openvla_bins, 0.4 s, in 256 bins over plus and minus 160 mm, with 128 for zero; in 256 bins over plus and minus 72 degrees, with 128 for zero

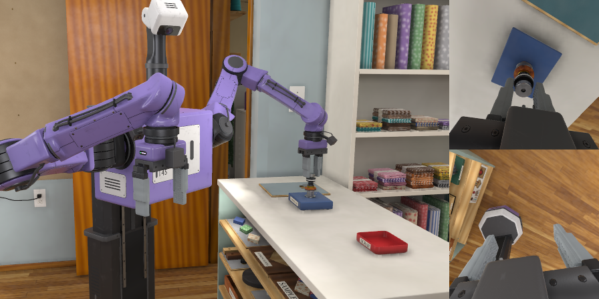R -124 106 985, -1 98 17, -61 13 -79, 94. L 313 86 1796, -2 99 17, 89 -6 44, 34. Base. Camera 506, 1 -99 -17

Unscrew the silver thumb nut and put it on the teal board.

128 128 128 128 128 128 255 128 128 129 127 209 142 93 128 128 128
